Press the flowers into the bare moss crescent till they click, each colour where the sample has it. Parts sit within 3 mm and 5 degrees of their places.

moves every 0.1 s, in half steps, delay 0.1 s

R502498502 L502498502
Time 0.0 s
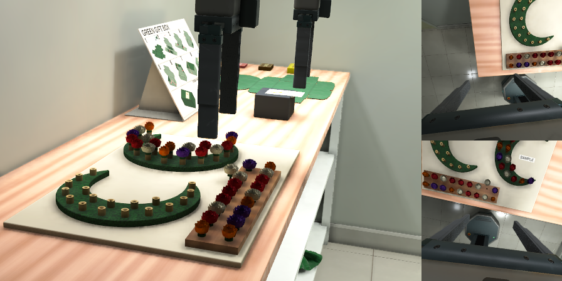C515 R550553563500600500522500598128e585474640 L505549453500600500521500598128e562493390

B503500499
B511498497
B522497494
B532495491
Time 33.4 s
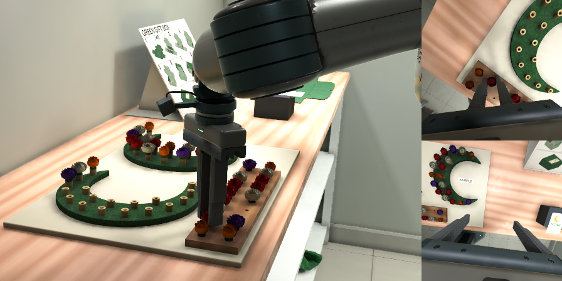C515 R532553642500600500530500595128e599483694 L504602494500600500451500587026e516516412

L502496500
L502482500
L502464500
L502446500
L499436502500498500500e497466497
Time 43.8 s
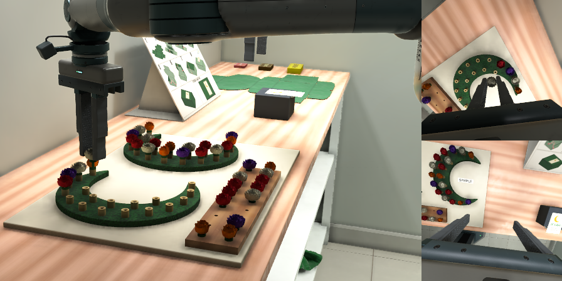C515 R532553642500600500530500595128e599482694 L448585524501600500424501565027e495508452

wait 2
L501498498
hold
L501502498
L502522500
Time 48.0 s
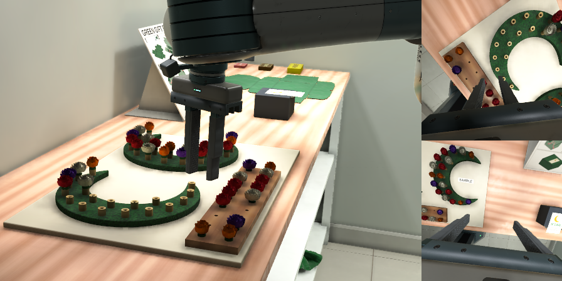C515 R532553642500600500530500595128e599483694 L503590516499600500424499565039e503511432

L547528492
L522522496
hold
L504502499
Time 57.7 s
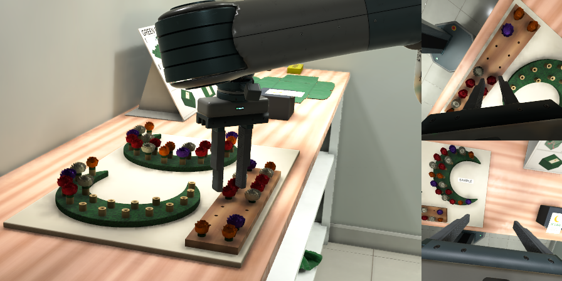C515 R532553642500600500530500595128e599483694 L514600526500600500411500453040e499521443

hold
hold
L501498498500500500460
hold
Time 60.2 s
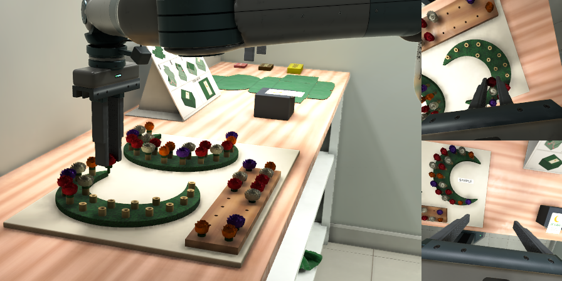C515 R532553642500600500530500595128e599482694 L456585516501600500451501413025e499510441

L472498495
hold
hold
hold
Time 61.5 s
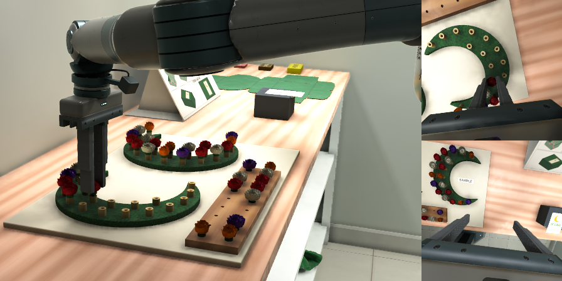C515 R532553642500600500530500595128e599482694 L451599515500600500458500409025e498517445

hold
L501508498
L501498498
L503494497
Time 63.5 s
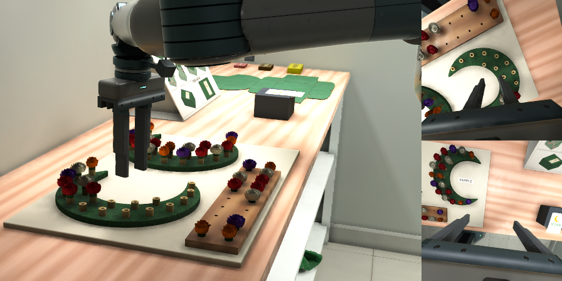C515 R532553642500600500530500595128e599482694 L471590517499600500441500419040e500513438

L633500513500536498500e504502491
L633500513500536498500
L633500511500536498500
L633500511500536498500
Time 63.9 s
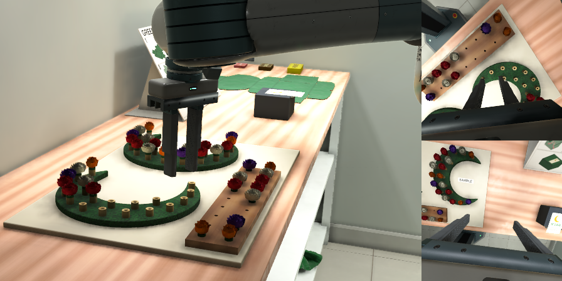C515 R532553642500600500530500595128e599483694 L493590520499600500425499434040e501513435

L633500511500536498500
L625502513500536498500
L610508511500534498500e488516532
L585518509500532498500e489518530
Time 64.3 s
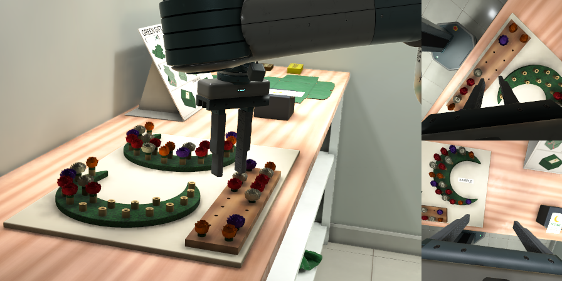C515 R532553642500600500530500595128e599483694 L515590522499600500413499451040e500515438

L557526504500528498500e493518522
L533526502501520498500
hold
hold
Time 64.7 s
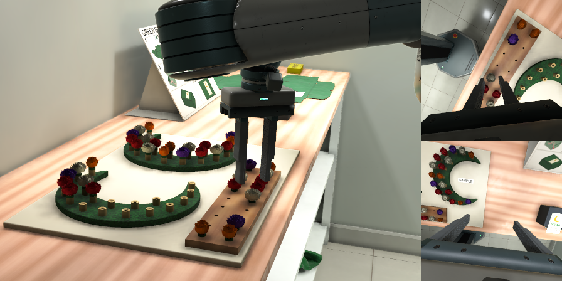C515 R532553642500600500530500595128e599482694 L525594523500600500406500465040e499518442

L502500500500502500500
hold
hold
L501518498
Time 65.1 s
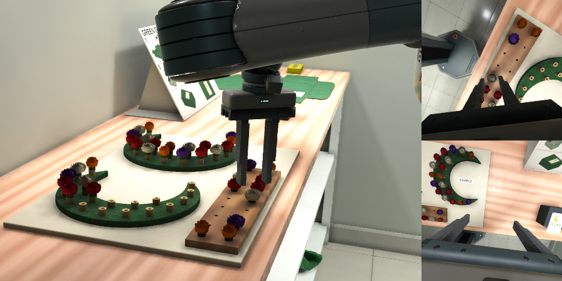C515 R532553642500600500530500595128e599482694 L525595523500600500406500466040e499519443

L501534498
L501542498
L501536498
L501522498
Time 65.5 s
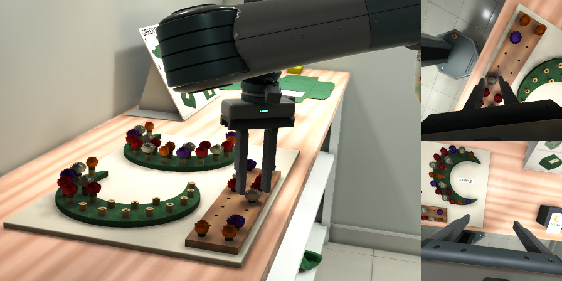C515 R532553642500600500530500595128e599483694 L525600523500600500406500467040e500522442

hold
L502502500
L502500500500500500460
hold
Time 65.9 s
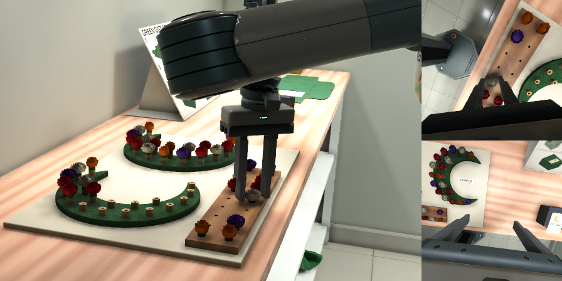C515 R532553642500600500530500595128e599482694 L525602523500600500406500466038e500524442

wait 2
L501496498
L502482500
L502464500
L502446500
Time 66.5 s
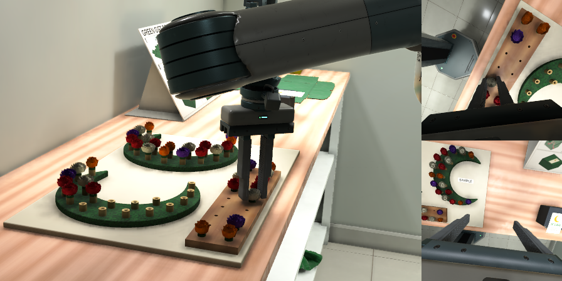C515 R532553642500600500530500595128e599483694 L525602523500600500406500466027e500523442

L497436497e494452500
L473430492
L447434485
L412452477
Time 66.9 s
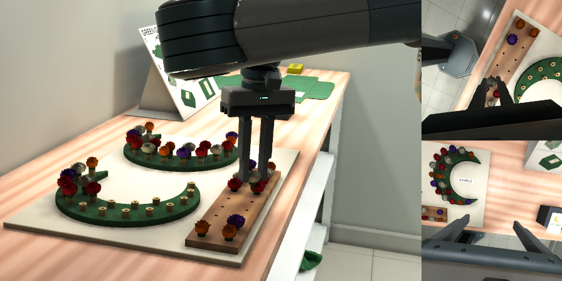C515 R532553642500600500530500595128e599482694 L524592522500600500406500467027e499516442

L387472471
L372488467
L365494466
L365498466e509486479
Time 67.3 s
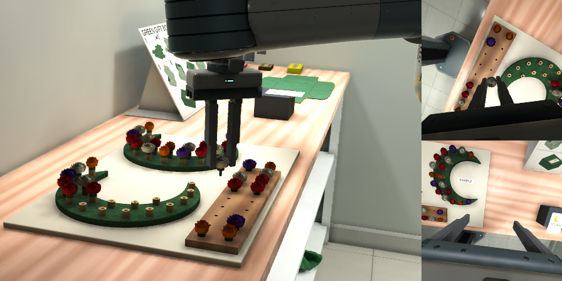C515 R532553642500600500530500595128e599482694 L506586518501600500406501466027e502511434

L366498468
L366498468
L366498468
L365498467
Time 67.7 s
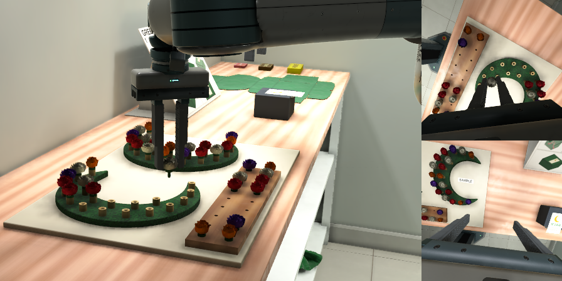C515 R532553642500600500530500595128e599483694 L483585513501600500406501466027e503509431

L368500468
L381500471
L398500475
L425498482
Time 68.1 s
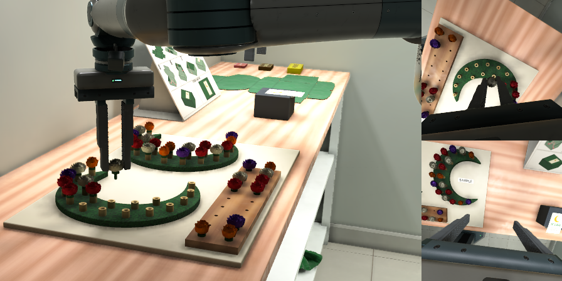C515 R532553642500600500530500595128e599483694 L459585507501600500406501466027e502509434

L449498486
L473498492
hold
hold
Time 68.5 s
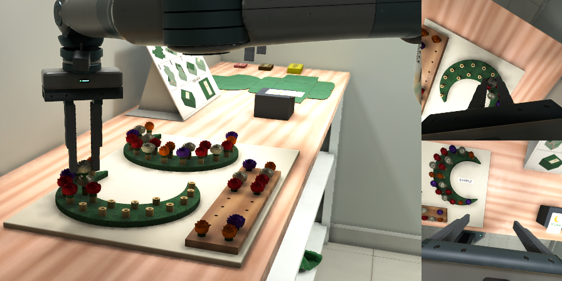C515 R532553642500600500530500595128e599483694 L448585505501600500406501466027e500509437

hold
L502522501
L502546501
L502558500
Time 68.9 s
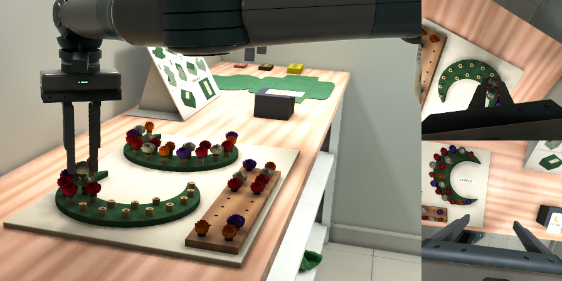C515 R532553642500600500530500595128e599483694 L448587505500600500406500466027e500510437

L500552500
L502544500e497516511
L502536500
L501532498
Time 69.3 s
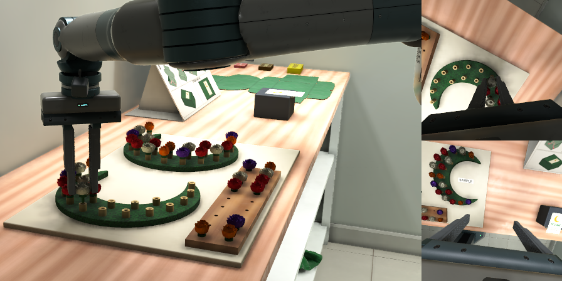C515 R532553642500600500530500595128e599483694 L448597505500600500406500467027e500514439

L502528500
L502522500
hold
L501508498
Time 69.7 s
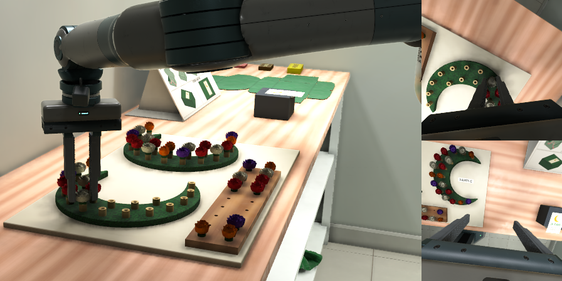C515 R533552642500600500530500595128e599483694 L448599505500600500406500466027e500515439

L503496497
L503494497
hold
hold
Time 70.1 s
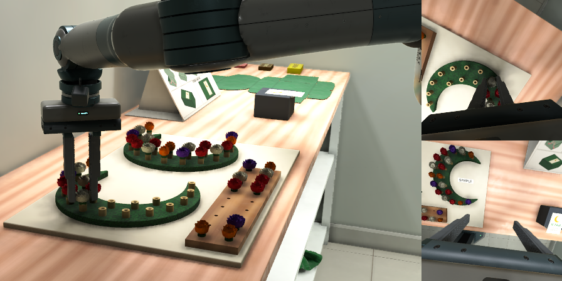C515 R532553642500600500530500595128e599483694 L448599505500600500406500466027e500515439

hold
L502494500
hold
L502494500500500500513
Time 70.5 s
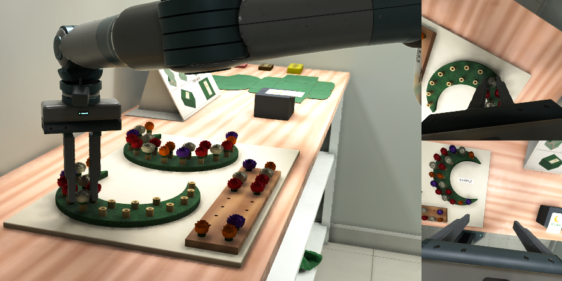C515 R532553642500600500530500595128e600483694 L448599505500600500406500466027e500515439

hold
hold
hold
L502496500
L506478499
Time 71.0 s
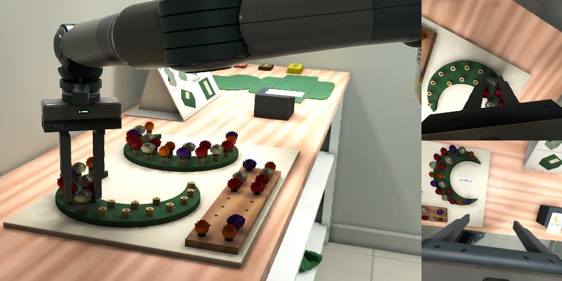C515 R532553642500600500530500595128e599483694 L448598505500600500406500466040e500515439

L514460497
L541450483500496500500
L573454471500494500500
L604470457500490500500
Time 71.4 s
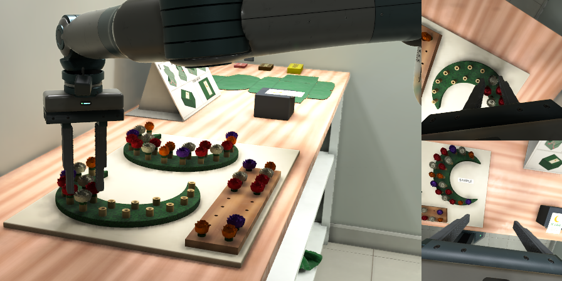C515 R532553642500600500530500595128e599483694 L449595505500600500406500466040e501512436

L621486450500490500500
L631496446500490498500
L634500445500490498500e555496418
L636500444500490498500e558496421
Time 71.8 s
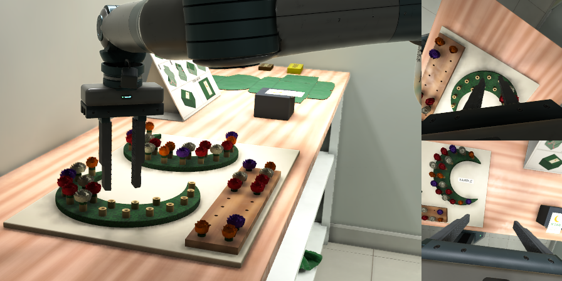C515 R532553642500600500530500595128e600483694 L469590496499600500408499461040e509511421

L635500447500488498500e559494425
L624506452501488498500
L605512459501490498500
L575524470500492498500
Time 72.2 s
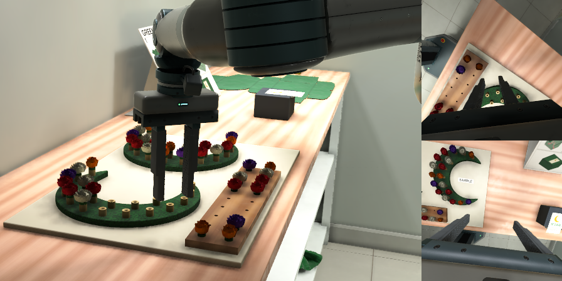C515 R532553642500600500530500595128e599483694 L491590487499600500411499455040e519510408

L545528482500494498500
L523522492
L510512498500498498500
L504502499
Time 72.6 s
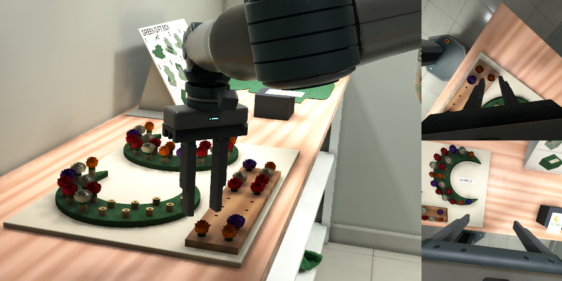C515 R532553642500600500530500595128e599483694 L501594483499600500413500451040e524512403

hold
hold
L502516500
L502534500
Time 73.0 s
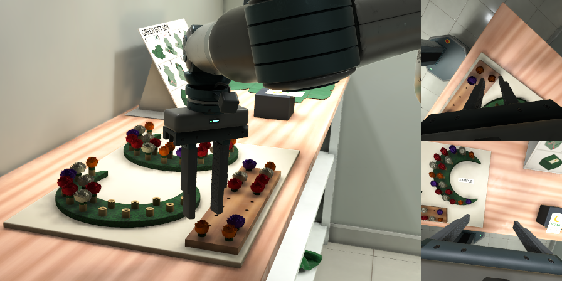C515 R532553642500600500530500595128e599483694 L501595483500600500413500451040e524512403

L502542500
L502536500
L502522500
hold
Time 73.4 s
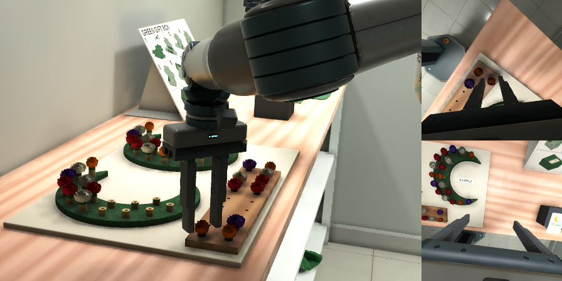C515 R532553642500600500530500595128e599483694 L501602483500600500413500451040e524515403

hold
L502498501500500500460
hold
hold
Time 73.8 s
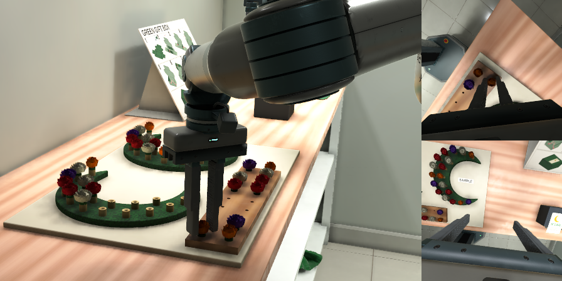C515 R532553642500600500530500595128e599483694 L501602483500600500413500451022e524515404

hold
L502496500
L502482500
L502464500
L502446500
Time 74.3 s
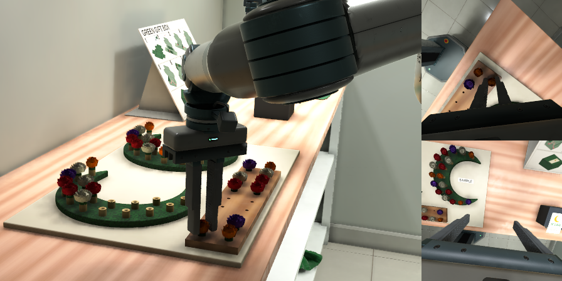C515 R532553642500600500530500595128e599483694 L501602483500600500413500451022e524515404

L500434500e499468496
L481432507500498500500
L459436517
L429454529
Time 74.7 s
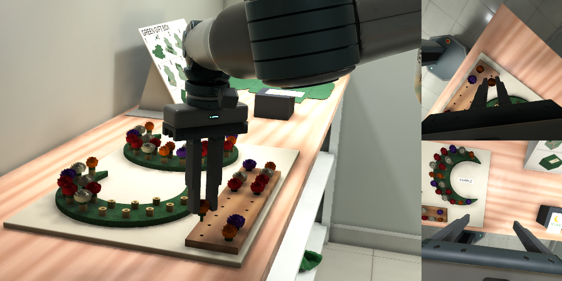C515 R532553642500600500530500595128e599483694 L500592483500600500413500451022e524510403

L407470538500498500500
L395486541
L389492543500498502500
L391496542500498502500
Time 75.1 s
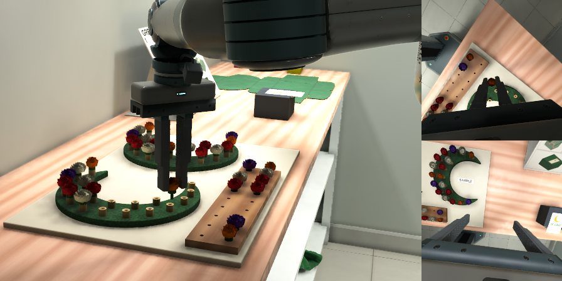C515 R532553642500600500530500595128e599483694 L486586489501600500414501449022e517509411

L393498542e449500573
L403498539e454498570
L416498534499498504500e461498564
L438500524e473500546
